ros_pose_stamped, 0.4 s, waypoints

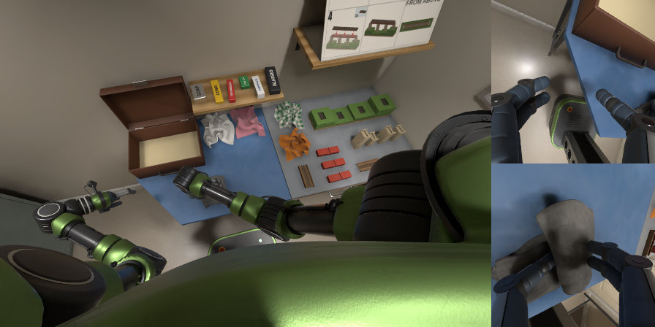R 392 56 43, 12 -58 -81, 17 -79 59, 35, tips 0 -27 146, 12 26 147, -12 26 147. L 421 419 122, 34 -24 -91, 17 -94 31, 60, tips 0 39 145, 12 -38 147, -12 -38 146. Base. Camera 91 -12 939, 40 -10 -91, -24 -97 0
right_pose: {position: {x: 0.3923, y: 0.0564, z: 0.0432}, orientation: {x: 0.945, y: 0.102, z: 0.033, w: 0.309}}
right_gripper: {position: 0.0353}
right_thumb: {thumb_x: 0.0000, thumb_y: -0.0266, thumb_z: 0.1457}
right_index: {index_x: 0.0115, index_y: 0.0257, index_z: 0.1469}
right_middle: {middle_x: -0.0115, middle_y: 0.0257, middle_z: 0.1468}
left_pose: {position: {x: 0.4210, y: 0.4190, z: 0.1215}, orientation: {x: 0.971, y: 0.108, z: 0.160, w: 0.140}}
left_gripper: {position: 0.0598}
left_thumb: {thumb_x: 0.0000, thumb_y: 0.0390, thumb_z: 0.1454}
left_index: {index_x: 0.0115, index_y: -0.0379, index_z: 0.1467}
left_middle: {middle_x: -0.0115, middle_y: -0.0379, middle_z: 0.1464}
base: {forward: 0.0000, left: 0.0000, turn_left: 0.000}

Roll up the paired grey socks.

right_pose: {position: {x: 0.3905, y: 0.0636, z: 0.0429}, orientation: {x: 0.978, y: 0.105, z: 0.019, w: 0.179}}
right_gripper: {position: 0.0468}
right_thumb: {thumb_x: 0.0000, thumb_y: -0.0337, thumb_z: 0.1457}
right_index: {index_x: 0.0115, index_y: 0.0327, index_z: 0.1469}
right_middle: {middle_x: -0.0115, middle_y: 0.0327, middle_z: 0.1469}
left_pose: {position: {x: 0.4210, y: 0.4189, z: 0.1215}, orientation: {x: 0.971, y: 0.108, z: 0.160, w: 0.140}}
left_gripper: {position: 0.0605}
left_thumb: {thumb_x: 0.0000, thumb_y: 0.0395, thumb_z: 0.1454}
left_index: {index_x: 0.0115, index_y: -0.0383, index_z: 0.1467}
left_middle: {middle_x: -0.0115, middle_y: -0.0383, middle_z: 0.1465}
